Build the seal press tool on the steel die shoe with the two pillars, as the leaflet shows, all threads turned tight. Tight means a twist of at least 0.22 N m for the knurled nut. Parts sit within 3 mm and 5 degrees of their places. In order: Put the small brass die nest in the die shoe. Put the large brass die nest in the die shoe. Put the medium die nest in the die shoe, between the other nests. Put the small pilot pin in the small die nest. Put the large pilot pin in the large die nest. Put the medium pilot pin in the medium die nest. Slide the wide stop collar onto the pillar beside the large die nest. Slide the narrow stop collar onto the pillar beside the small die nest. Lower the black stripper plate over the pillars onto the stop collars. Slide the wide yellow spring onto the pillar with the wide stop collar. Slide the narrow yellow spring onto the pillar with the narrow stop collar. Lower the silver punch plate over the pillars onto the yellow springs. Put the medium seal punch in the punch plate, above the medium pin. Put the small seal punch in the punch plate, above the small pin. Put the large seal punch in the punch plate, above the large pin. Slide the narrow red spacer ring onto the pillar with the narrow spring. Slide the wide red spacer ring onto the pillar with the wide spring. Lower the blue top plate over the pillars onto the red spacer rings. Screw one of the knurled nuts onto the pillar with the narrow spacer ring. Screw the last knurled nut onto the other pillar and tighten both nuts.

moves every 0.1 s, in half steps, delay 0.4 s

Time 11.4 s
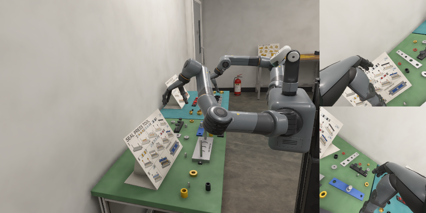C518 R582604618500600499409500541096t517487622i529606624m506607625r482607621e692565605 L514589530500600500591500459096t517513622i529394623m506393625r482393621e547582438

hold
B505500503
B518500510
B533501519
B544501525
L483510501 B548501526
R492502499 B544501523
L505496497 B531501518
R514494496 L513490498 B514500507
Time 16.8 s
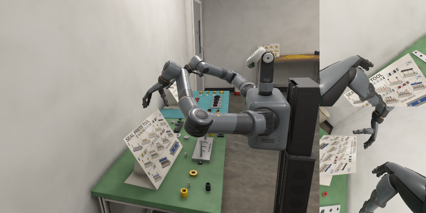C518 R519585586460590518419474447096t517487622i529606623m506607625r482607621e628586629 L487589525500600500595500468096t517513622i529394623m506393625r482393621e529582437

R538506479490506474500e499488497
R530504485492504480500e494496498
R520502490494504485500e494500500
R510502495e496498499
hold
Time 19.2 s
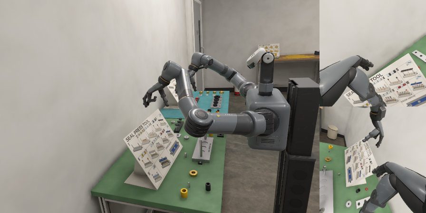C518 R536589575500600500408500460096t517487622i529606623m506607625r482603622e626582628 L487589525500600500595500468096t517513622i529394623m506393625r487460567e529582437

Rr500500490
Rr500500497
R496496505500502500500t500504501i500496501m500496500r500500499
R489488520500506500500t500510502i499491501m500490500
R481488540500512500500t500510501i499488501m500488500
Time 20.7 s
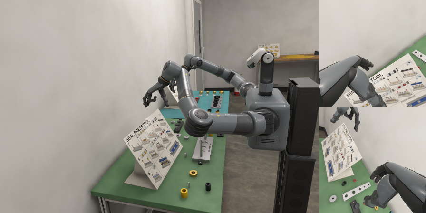C518 R522594605501600499401500487050t517514624i527580625m506580625r487540567e624586629 L487589525500600500595500468096t517513622i529394623m506393625r487460567e529582437

R462560578502524501500t500497500i500501500m500501500r500500501e484522499
R463566576502524501500e480524498
R462570572502526501500
R463576568502526501500
R467580563499526502500
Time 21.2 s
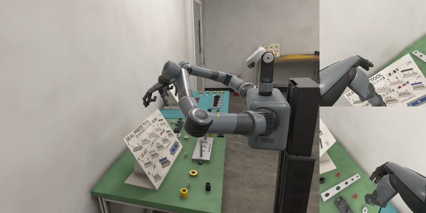C518 R511608627500600499400501510039t517520623i526575624m506575624r487540566e619591628 L487589525500600500595500468096t517513622i529394623m506393625r487460567e529582437

R471586558499526502500
R474590553502526501500
R477594545502524501500
R480598536501524503500
R486596525501524503500e484534491
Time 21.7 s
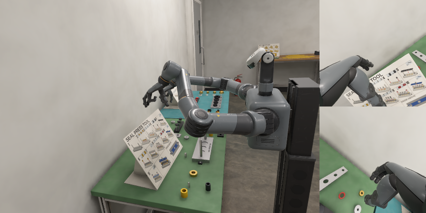C518 R502628646501600499406501533045t517516623i526577624m506578624r487540567e612599627 L487589525500600500595500468096t517513622i529394623m506393625r487460567e529582437

R491588514502522501500
R495572509502516501500
R497552503499510502500
R498532499499506502500
R501520498
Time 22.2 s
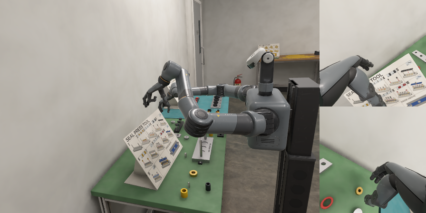C518 R497654656500600499415501553045t517516623i526577624m506578624r487540567e606609624 L487589525500600500595500468096t517513622i529394623m506393625r487460567e529582437

R501512498502502501500
hold
R500502500500500500500
R500500500
hold
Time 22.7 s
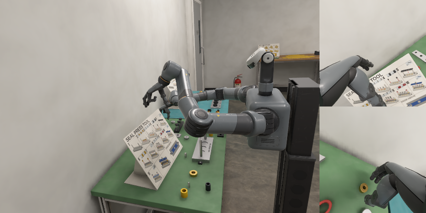C518 R496665657500600499419500559045t517516623i526577624m506578624r487540567e605613623 L487589525500600500595500468096t517513622i529394623m506393625r487460567e529582437

hold
R490514492
R482530486
R485536489
R495530496
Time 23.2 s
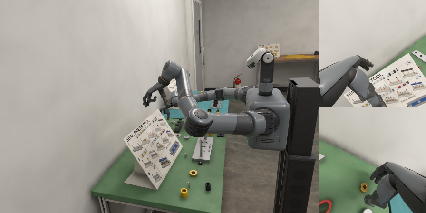C518 R496665657500600499420500559045t517516623i526577624m506578624r487540567e605613623 L487589525500600500595500468096t517513622i529394623m506393625r487460567e529582437

R502522501
R502514501
R502508501
R500506500
R500504500
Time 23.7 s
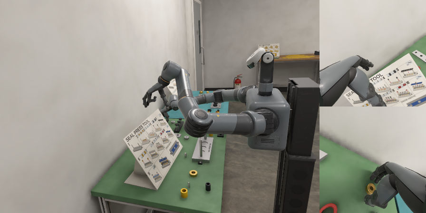C518 R494673655500600499420500559045t517516623i526577624m506578624r487540567e602617620 L487589525500600500595500468096t517513622i529394623m506393625r487460567e529582437

R500504500
hold
hold
Rt500500501
hold
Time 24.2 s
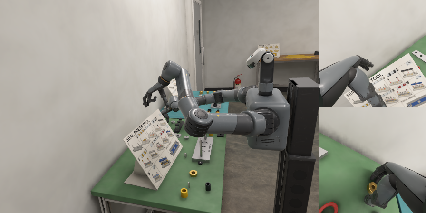C518 R494674655500600499420500559045t517516623i526577624m506578624r487540567e602617620 L487589525500600500595500468096t517513622i529394623m506393625r487460567e529582437

Rt500503500i500498500m500498500
R500500500501498498500t500508500i499492500m500492500
R499496502503498499500t500512500i499489501m500489501
R499496502t500505500i500496500m500496500
Rt501511498i500495499m500495499r500500499
Rt502522493i499489497m500489496r500500497
Rt503529490i499485496m500485495
Rr500500497
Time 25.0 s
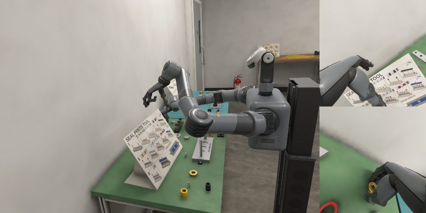C518 R494674655501600500419500559028t517525624i525569625m506569625r487540567e602617620 L487589525500600500595500468096t517513622i529394623m506393625r487460567e529582437

Ri499487496m500485495r500500497
Rt502524491m500486495r500500497
Rt502522492i499489497m500488495r500500497
Rt502519494i499491498m500489496r500500497
Rt502517495i499492498m500490497
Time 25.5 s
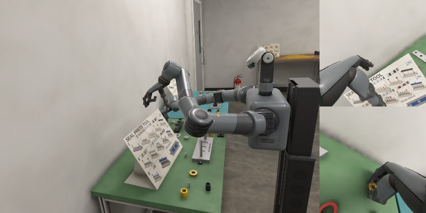C518 R494674655500600500419500559021t517529623i525565624m506567624r487540563e602617620 L487589525500600500595500468096t517513622i529394623m506393625r487460567e529582437

R500496500t501514496i499493498m500492497r500501498
R500482500t501513496i500494498
R501466498500498500500t501511497r500501499
R502446494500492500500m500493497r500501499
R504432489500488500500t501514496m500492497r500501499e512464514
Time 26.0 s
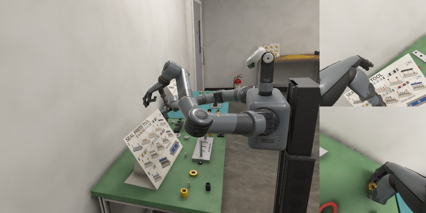C518 R494674655500600500419500559021t517529623i525566624m506568625r487540559e602617620 L487589525500600500595500468096t517513622i529394623m506393625r487460567e529582437

R507418479500484500500t501516495i500493498m500491497r500501499
R510412463500480500500t502517495
R514410446498480499500t502518495i499492498
R517416434498480499500m500490496
R518424424500478500500
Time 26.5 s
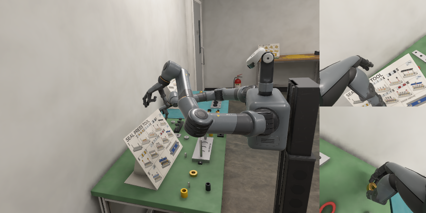C518 R494661654500600501416500553022t517528623i525565624m506567624r487542557e605610623 L487589525500600500595500468096t517513622i529394623m506393625r487460567e529582437

R521432416500478500500
R523440411498478499500t501516495
R524448407498478499500
R523454402499478497500e511478504
R524460401499478497500i500493498m500491496e508478502
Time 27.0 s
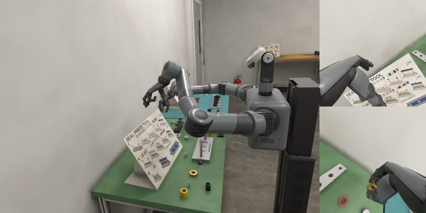C518 R498639637500600501407499536021t517529623i525565624m506567624r486543556e612602627 L487589525500600500595500468096t517513622i529394623m506393625r487460567e529582437

R525466399498478499500m500491497
R525470397498478499500
R525478397498478499500t502516495
R525484399500480500500
R522496413500482500500
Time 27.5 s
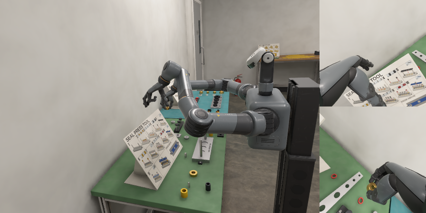C518 R505626612500600501401500516021t517529623i525565624m506567624r486543556e616597628 L487589525500600500595500468096t517513622i529394623m506393625r487460567e528582437

R520504426498484499500
R511514453498488499500
R506520477
R503518490
R501512496500498500500
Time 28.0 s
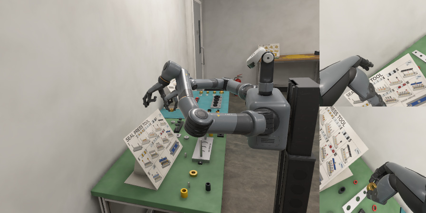C518 R511622586499600501400499498021t517529623i525565624m506567624r486543556e614597628 L487589525500600500595500468096t517513622i529394623m506393625r487460567e529582437

hold
hold
hold
B496500498
B484500492
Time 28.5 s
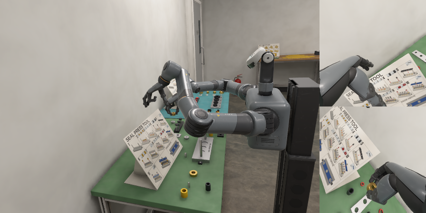C518 R512626581499600500400499493021t517529623i525565624m506567624r486543556e614599627 L487589525500600500595500468096t517513622i529394623m506393625r487460567e529582437

B468500484
B456501477
R518490497 B451501473
B453501475
B462501481
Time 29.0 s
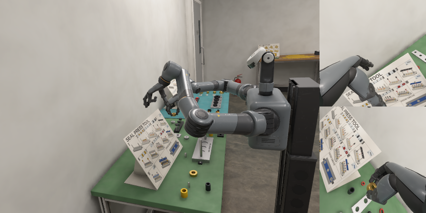C518 R516628581500600500400500494021t517529623i525565624m506567624r486543556e622599625 L490590525501600500594499467096t517513622i529394623m506393625r487460567e534582436

B477501488
B489501501
B488500518
B476500538
R506492489 L508494488 B464499553
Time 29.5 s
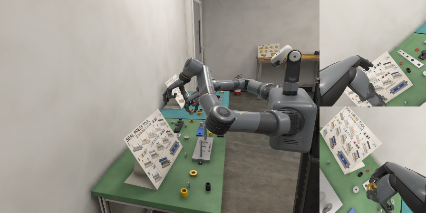C518 R548625582499600501400499502021t517529623i525565624m506567624r486543556e653599619 L518588528499600500591500459096t517513622i529394623m506393625r487460567e549582437

B458498561
R517490487 B456498563
B461498553
R493506508 B471499539
R487510513499500497500m500490496 L486508512 B484500520
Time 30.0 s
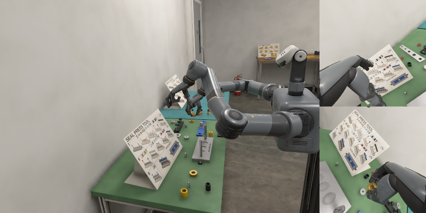C518 R546627564500600500400500491021t517529623i525565624m506567624r486543556e648599611 L522590508501600499595499470096t517513622i529394623m506393625r487460567e571582416

L489506509
R496502505 L496502505
hold
hold
R503496499 L503498499
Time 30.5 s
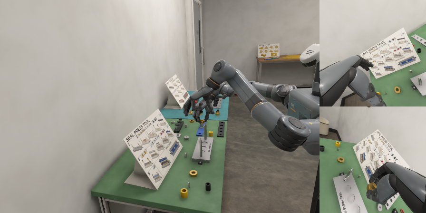C518 R553626540500600500403500476021t517529623i525565624m506567624r486543556e644599603 L537589480500600500599500485096t517513622i529394623m506393625r487460567e593582401

hold
hold
hold
hold
R501500498
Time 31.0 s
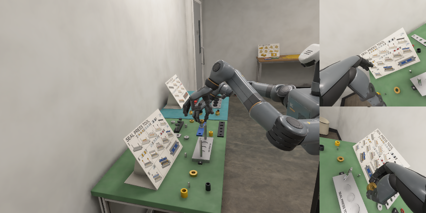C518 R553626541500600500403500477021t517529623i525565624m506567624r486543556e645599604 L537589481500600500599500484096t517513622i529394623m506393625r487460567e593582402

R497502489
R495508477
R492526468500502500500
R490546465
R491568463500502500500
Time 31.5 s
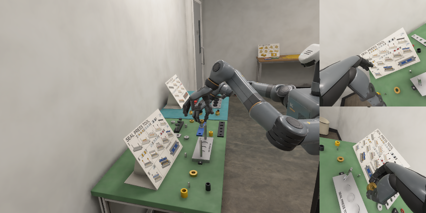C518 R552627540500600500403500477021t517529623i525565624m506567624r486543556e644599603 L537589481500600500599500484096t517513622i529394623m506393625r487460567e593582402

R493582464500502500500
R493590470500502500500
R495592477500502500500
R498584487
R501574492500502500500e504530495
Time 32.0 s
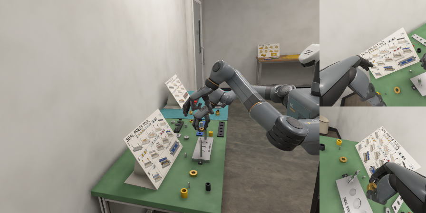C518 R550641531500600500402501478021t517529623i525565624m506567624r486543556e638607599 L537589481500600500599500484096t517513622i529394623m506393625r487460567e593582401

R501552496
R501534498
R499520497
R500512500
R500504500
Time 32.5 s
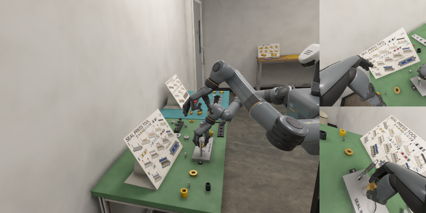C518 R549662527501600500402501480021t517529623i525565624m506567624r486543556e637617597 L537589481500600500599500484096t517513622i529394623m506393625r487460567e593582401

R500502500
hold
hold
hold
R503506499501500503500
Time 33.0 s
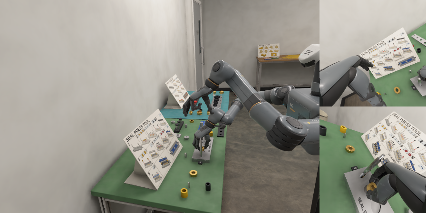C518 R549665527501600500402501480021t517529623i525565624m506567624r486543556e637618596 L537589481500600500599500484096t517513622i529394623m506393625r487460567e593582401

R503510497503500503500
R503512497
R501508498
R500508500
R502506501
hold
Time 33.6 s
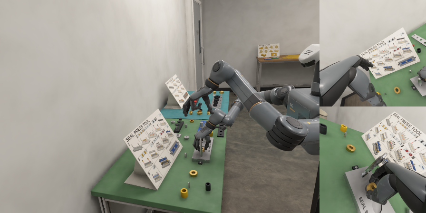C518 R549667526499600502402500480021t517529623i525565624m506567624r486543556e638620596 L537589481500600500599500484096t517513622i529394623m506393625r487460567e593582401

hold
Rt501517495i500492498m500489496
hold
Rt501513497i500494499m500492497 L498502499t500497501i500502501m500503500
R500500500t500504499i500498499m500497499 L492518499500504500500t500492502i499508501m500508500
Rt500499500i500501500m500501500 L485538499500510500500t500488501i499511501m500512500
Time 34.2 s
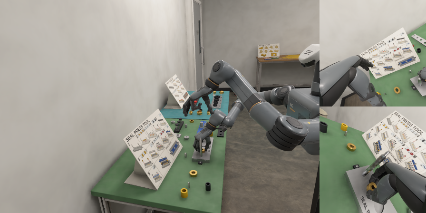C518 R549668526499600502402500480021t517529623i525565624m506567624r486543556e638620596 L537589481500600500599500484096t517513622i529394623m506393625r487460567e593582401

Rt500499500i500502500 L480562496500514500500t500490501i499512500m500512500
Rt500499500i500502500m500502500 L478580495500516500500t500489500i499511500m500512500
Rt500498500i500502500m500502500 L480594498500518500500t500489500i499510500m500511500
R500498500t500494500i501505500m500506500r500499502 L479604500502522501500t500492500i500503500m500503500r500500499
R500484500499502502500t500492500i501506500r500499505 L482608498502522501500t499500500i500501500m500501500e512546475
R504466501t500494500m500503500r500498506 L484608497500522500500t500498500i500502500m500502500e511542480
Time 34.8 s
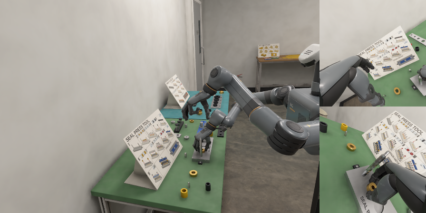C518 R549668526499600502402500480025t517527623i525567624m506569624r486543556e638620596 L534599481500600500597500476076t517500624i528408625m506407625r487460567e593588398

R523454507500506500500r500498506 L486610498500522500500t500490500i500506500m500506500r500499499e512546483
R541450517501512498500t500498500i500503500m500502500r500499505 L488608498502522501500t500499500i500502500m500502500r500500501e511544487
R559454532500516500500t500494500i501507500m500506500 L492608499502522501500t500496500i500503500m500503500r500500501
R574458545500518500500r500500502 L494604500499520502500t500503500i500499500m500499500
R581464556499520497500r500500501 L496596501499518502500
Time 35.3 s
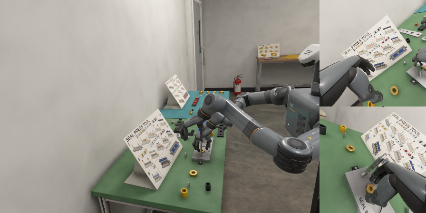C518 R550663527499600501402499481039t517519623i526574624m506575624r487541562e639617597 L528628480500600499590499457060t517492624i527415625m506415625r487460566e596601393

R579472561499520497500 L498582499502516501500
R557482552501516498500e567448526 L500552500502510501500i500499500
R534490536501510498500e548456515 L500524500
R522492528501506498500e535470509 L498510499500502500500
R522496528501506498500e538504506 L500512500e500502500
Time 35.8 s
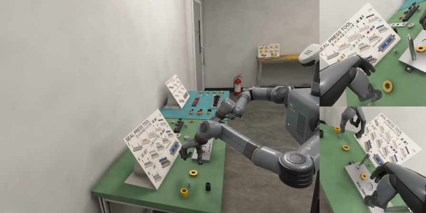C518 R568652538499600501400499497051t516514623i527581624m506581624r487540566e657607608 L526655480500600499581500441056t517489624i527417625m506417625r487460567e598612391

R521494519500504500500e528576497 L500510500500502500500
R522494528500506500500e532654479 L500510500
R526492550500512500500e540696450 L500510500
R530494569500516500500e539696418 L501508503
R533496574501516498500e530658407 L502506501
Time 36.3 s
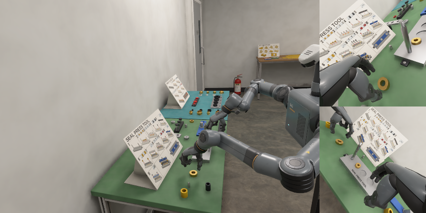C518 R577649547500600501400499506051t516513623i527581624m506581624r487540566e667607610 L526662480500600500578500438057t517490624i527417625m506416625r487460567e598614391

R531496586501518496500e534584440 L500504500
R527496599503520499500e541526478 L500502500
R516498606503522499500 L500502500
R505500609501522498500
R493500607500520500500
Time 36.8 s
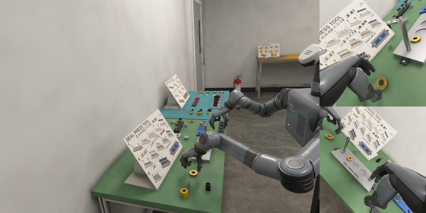C518 R584647562499600499401499517051t516513623i527581624m506581624r487540566e678649593 L526664480500600500578500437057t517490624i527417625m506416625r487460567e598615392

R485502604502520501500
R479506605502520501500 L501500498
R472508605502520501500
R465510602500520500500
R459510600500522500500
